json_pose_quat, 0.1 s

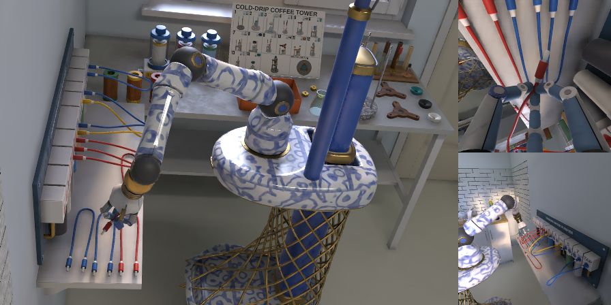R 520 289 88, 27 -30 -91, 71 -58 41, 3, tips 0 -11 144, 7 6 143, -7 5 143. Base. Camera 508 1519 1253, -17 -79 -59, -98 11 14
{"arm": {"position": [0.520, 0.289, 0.088], "rotation": [0.200, 0.886, 0.413, 0.061], "gripper": 0.003, "thumb": [0.000, -0.011, 0.144], "index": [0.007, 0.006, 0.143], "middle": [-0.007, 0.005, 0.143]}, "base": [0.000, 0.000, 0.000]}

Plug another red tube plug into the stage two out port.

{"arm": {"position": [0.516, 0.294, 0.108], "rotation": [0.167, 0.931, 0.316, 0.075], "gripper": 0.001, "thumb": [0.000, 0.004, 0.136], "index": [-0.009, -0.005, 0.131], "middle": [0.011, -0.006, 0.130]}}
